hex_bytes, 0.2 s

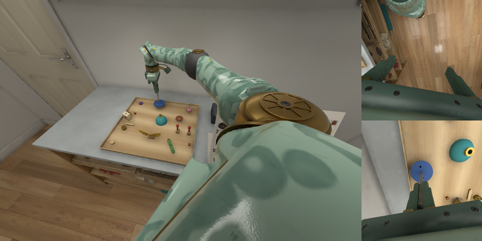R -145 418 621, 1 100 0, -4 0 -100, 6. L -383 225 -133, 0 100 0, -57 0 -82, 110. Base. Head -55 48. Camera 551, 0 74 67, 100 0 0

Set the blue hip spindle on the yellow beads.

7F980076D800800800FF2800800800800800800000800800800800800
